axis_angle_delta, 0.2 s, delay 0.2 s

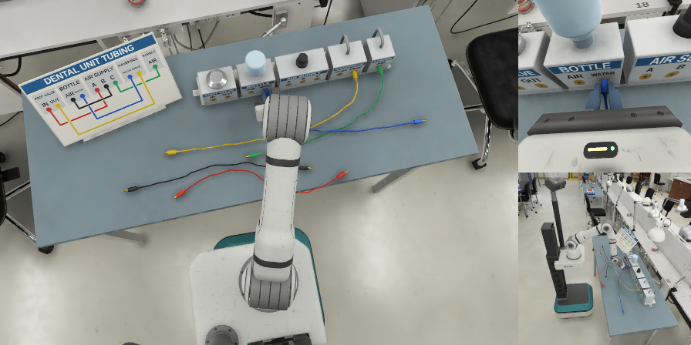R 655 -99 54, 78 4 -62, 5 -100 -1, 14. Base. Camera 108 18 1367, 21 -3 -98, -16 -99 0

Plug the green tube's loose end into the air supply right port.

position: -0.2 -0.1 0.1; rotation: 0.00 -0.98 -0.20 0.4; gripper: 2.9
base: 0.0 0.0 0.0
